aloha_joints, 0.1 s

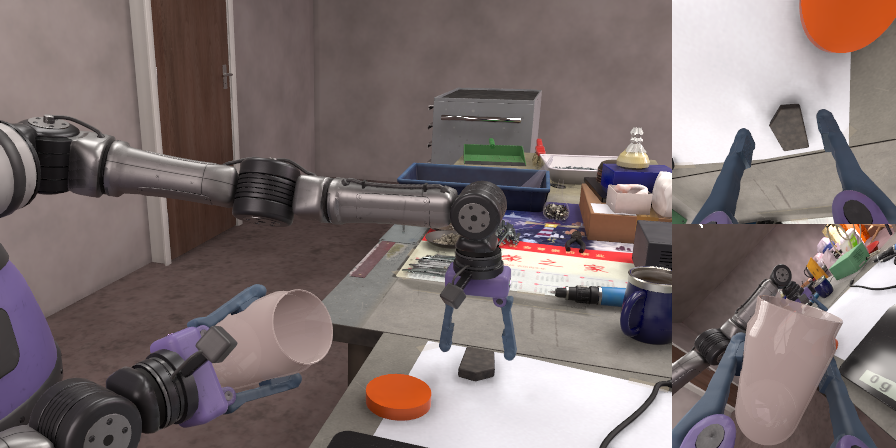R joints 56 29 -74 105 -124 5 -115, 495 88 930, 34 94 0, 47 -17 -86, 85. L joints 77 25 -59 31 58 -90 -89, 682 400 805, 5 7 -100, -100 2 -4, 78. Torso joints 135. Camera 774 -462 1240, -33 90 -28, 94 34 0
[1.341, 0.428, -1.031, 0.535, 1.017, -1.564, -1.546, 0.78, 0.977, 0.510, -1.294, 1.836, -2.165, 0.096, -2.007, 0.85, 0.135]

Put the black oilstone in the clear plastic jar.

[1.319, 0.406, -1.029, 0.486, 1.010, -1.518, -1.564, 0.78, 0.977, 0.509, -1.294, 1.836, -2.165, 0.096, -2.007, 0.76, 0.135]
